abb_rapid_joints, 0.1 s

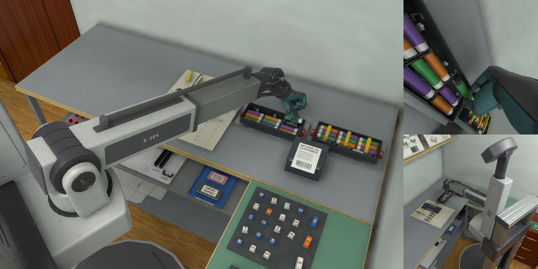R joints -2 79 235 -23 -48 -23, 846 -42 60, 0 -59 -80, 91 34 -25, 0, tips 16 36 122, 16 63 122, 7 33 70, -8 29 64, -17 31 57. Torso joints 692. Base. Camera -8 -618 1030, 40 55 -73, 80 -60 -2
MoveAbsJ [-2.2,79.1,235.1,-23.1,-47.6,-22.9], vmax, fine, tool0;
g_MoveTo 0.0;
Set_thumb [15.7,35.7,121.9];
Set_index [15.6,63.2,122.4];
Set_middle [7.0,32.8,70.2];
Set_ring [-7.6,28.5,64.2];
Set_little [-17.0,31.1,56.7];
Set_torso [691.8];
Set_base [0.0,0.0,0.0];

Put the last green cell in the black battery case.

MoveAbsJ [-2.4,78.2,236.6,-23.4,-46.9,-23.5], vmax, fine, tool0;
Set_thumb [17.3,49.5,116.7];
Set_index [17.6,51.0,119.3];
Set_middle [7.0,32.9,70.0];
Set_ring [-8.0,28.9,63.5];
Set_little [-16.5,31.1,57.5];
Set_base [-0.1,-0.1,0.0];
